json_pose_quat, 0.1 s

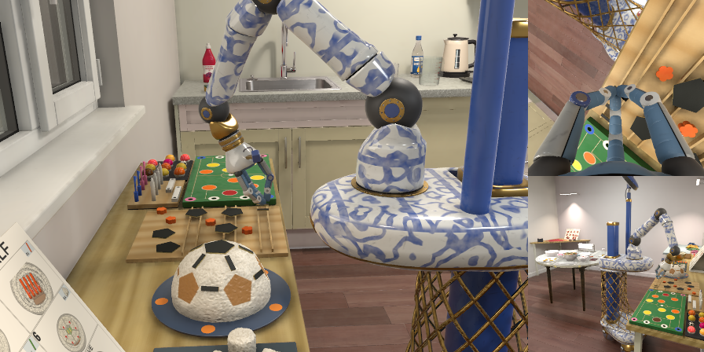R 325 -187 77, -45 9 -89, 89 -1 -45, 1, tips 0 -8 146, 7 4 147, -8 4 146. Base. Camera 352 1041 536, -2 -95 -31, -100 3 -2
{"arm": {"position": [0.325, -0.187, 0.077], "rotation": [0.194, -0.697, -0.677, 0.132], "gripper": 0.001, "thumb": [0.000, -0.008, 0.146], "index": [0.007, 0.004, 0.147], "middle": [-0.008, 0.004, 0.146]}, "base": [0.000, 0.000, 0.000]}

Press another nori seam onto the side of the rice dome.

{"arm": {"position": [0.325, -0.150, 0.090], "rotation": [0.217, -0.723, -0.654, 0.049], "gripper": 0.000, "thumb": [0.000, -0.006, 0.146], "index": [0.003, 0.002, 0.145], "middle": [-0.005, 0.002, 0.145]}}
